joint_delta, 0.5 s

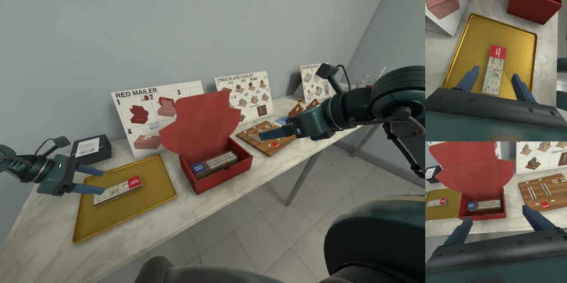R joints 0 70 40 143 -97 86 26, 370 -308 1052, 74 22 -64, 30 -95 2, 110. L joints 48 52 -38 94 -85 80 -47, 505 221 880, 14 -61 -78, -97 -23 0, 71. Torso joints 309. Base. Camera 112 -28 1252, 76 -26 -59, -33 -95 0

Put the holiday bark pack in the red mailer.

L472466474478463456483500
